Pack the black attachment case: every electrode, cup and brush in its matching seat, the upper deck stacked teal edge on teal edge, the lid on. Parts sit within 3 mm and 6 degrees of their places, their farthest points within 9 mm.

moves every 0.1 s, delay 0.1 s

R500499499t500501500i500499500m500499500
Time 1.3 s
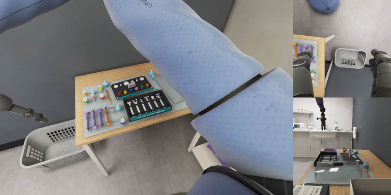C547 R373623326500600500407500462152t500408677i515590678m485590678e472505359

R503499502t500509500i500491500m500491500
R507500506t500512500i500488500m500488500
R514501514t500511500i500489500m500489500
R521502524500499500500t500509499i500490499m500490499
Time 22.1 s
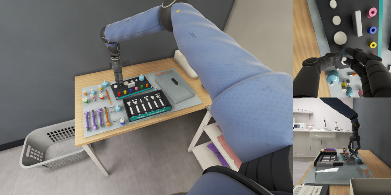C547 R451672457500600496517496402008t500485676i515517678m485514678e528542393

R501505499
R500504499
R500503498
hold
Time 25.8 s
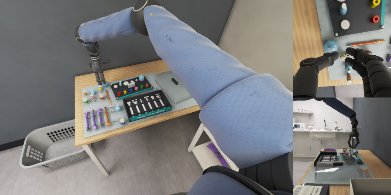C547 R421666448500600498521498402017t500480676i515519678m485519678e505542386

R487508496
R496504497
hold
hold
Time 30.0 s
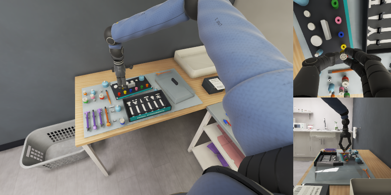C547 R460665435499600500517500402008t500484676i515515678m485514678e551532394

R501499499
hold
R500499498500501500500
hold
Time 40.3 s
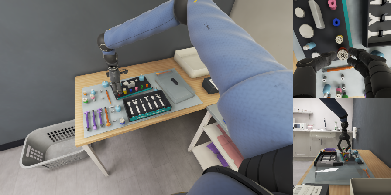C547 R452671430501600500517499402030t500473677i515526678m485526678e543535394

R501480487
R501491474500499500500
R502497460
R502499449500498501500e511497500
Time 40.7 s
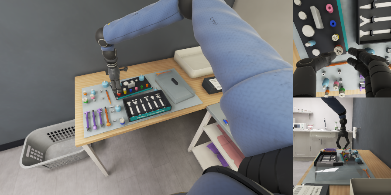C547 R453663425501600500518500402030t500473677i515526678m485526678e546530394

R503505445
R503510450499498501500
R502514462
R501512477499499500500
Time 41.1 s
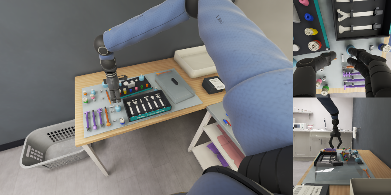C547 R454665407500600501520501402030t500473677i515526678m485526678e551530394

R500507489
hold
R500499498
hold
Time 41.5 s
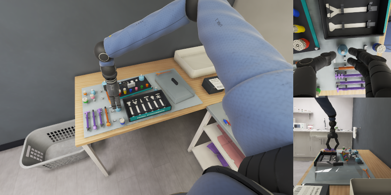C547 R454669398500600500521500402031t500473677i515526678m485526678e551533394

R500500499t500496500i500504500m500504500
R499505499t500495500i500505500m500505500
R500511499t500496500
R500515499
R500515500
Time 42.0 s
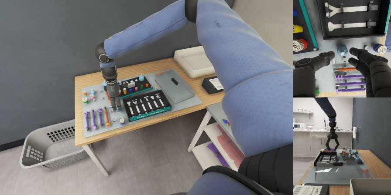C547 R454672398500600499521499402039t500469677i515530678m485530678e551535395

R499514499
R500512498e496509501
R500508498e495504500
R500503499e498503500
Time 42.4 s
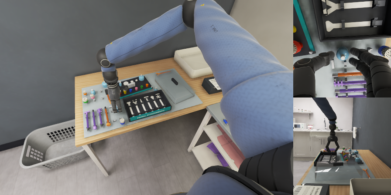C547 R454678398500600499521499402040t500468677i515530678m485530678e549539395

R499501499
hold
hold
hold
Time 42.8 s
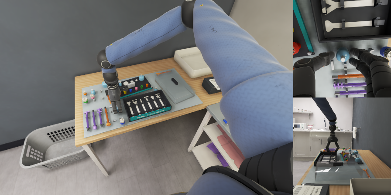C547 R454680398500600499521499402040t500468677i515531678m485530678e549539395

Rt500505500i500495500m500496500
Ri500494500m500495500
Rt500505500
Rt500505500i500494500m500495500
Rt500501500i500499500m500495500
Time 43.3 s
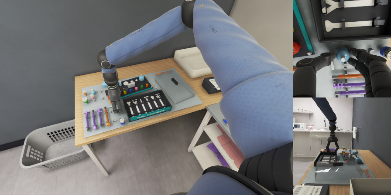C547 R454680398500600499521499402031t500473677i515526679m485526678e549539395

hold
Rt500503499i500497499m500499500
Rt500507498i500494498m500498499
R500498499i500495498m500499499
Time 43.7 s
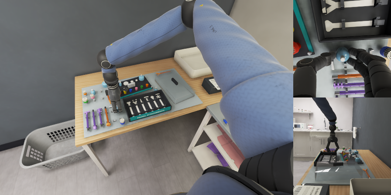C547 R454680398500600499521499402029t500473677i515525679m485524678e549539395

R500493498m500498499
R500486499
R499475501i500495499m500497499
R498467505
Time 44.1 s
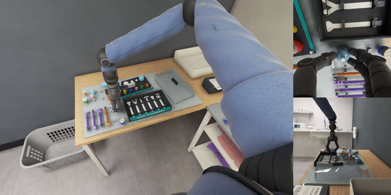C547 R455676398500600500521500402028t500474677i515525678m485525678e550537395

R496467514
R493473525500501500500
R491485538e489494499
R489493548500501499500e481499499
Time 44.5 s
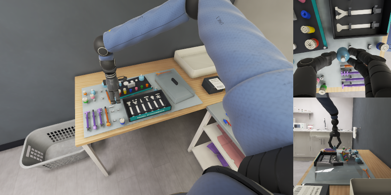C547 R452664407499600499520499402028t500474677i515525678m485525678e551531394

R487497553t500506498e477503499
R487498555501502500500i500494498m500496499e475507499
R487499555t500507498
R488502554
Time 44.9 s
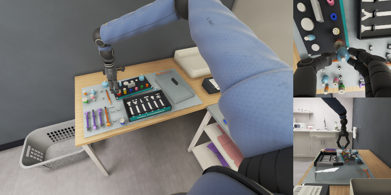C547 R448664429500600499519499402028t500474677i515525678m485524678e542531394

R489510548501501500500
R491516540
R494517528502501500500
R496513517
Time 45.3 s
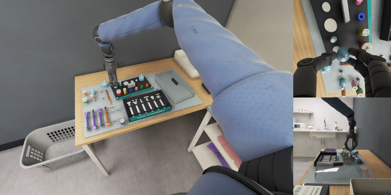C547 R443668448500600498518498402028t500474677i515525678m485524678e529537393

R498506507
hold
hold
R499502499500500501500
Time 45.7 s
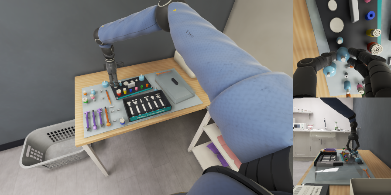C547 R443671451500600499517499401028t500474677i515525678m485524678e526541392

R499505499499500501500
R499507499499500501500
R499506499
R500506499
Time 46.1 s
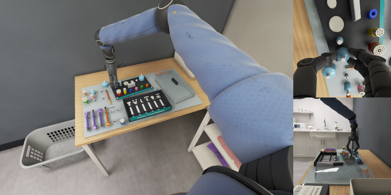C547 R442674452499600498517498402028t500474677i515525678m485524678e526543392

R500505499
R500503498
R500501498
hold
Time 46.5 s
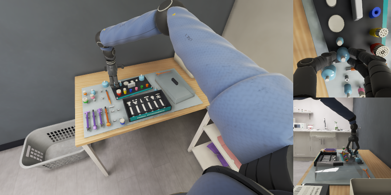C547 R442676452498600498517499402028t500474677i515525678m485524678e526545393

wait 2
Rt500503499i500497499m500498499
Rt500501500i500499500m500499500
Rt500498500i500501500m500502500
Rt500497500i500503500m500503500
Rt500497500i500504500m500504500
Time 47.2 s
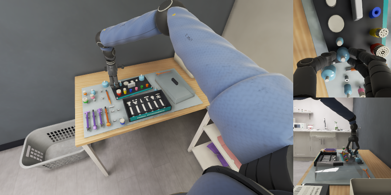C547 R443676452498600498517499402030t500473677i515526678m485525678e526545393

hold
Rt500498500
hold
R499495499
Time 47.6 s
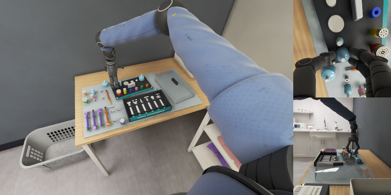C547 R443676452498600498517499402037t500470677i515529678m485529678e526545393

R499489499
R499479498
R500470498e498482498
R495469498i500499500e494482497
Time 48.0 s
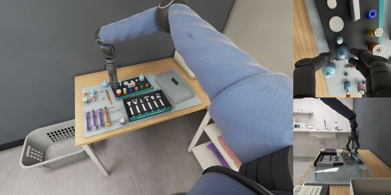C547 R443673451498600498517499402037t500469677i515529678m485529678e527542393

R488479494e488494497
R475491490e476504495
R462498485500499499500
R449498480
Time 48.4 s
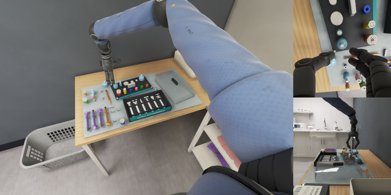C547 R435664449498600498517499402037t500469677i515529678m485529678e523537392

R443498477501499499500
R440498476501499500500
R439499476501499500500
R442500478501499500500
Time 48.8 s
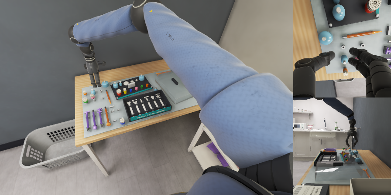C547 R412664440499600499519499402037t500469677i515529678m485529678e504540386

R447503479501498500500
R459505483
R473509488
R486509493501500500500
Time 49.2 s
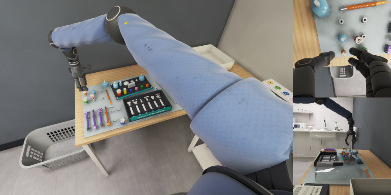C547 R394665434500600499521499402037t500469677i515529678m485529678e484545376

hold
hold
R500498499
hold
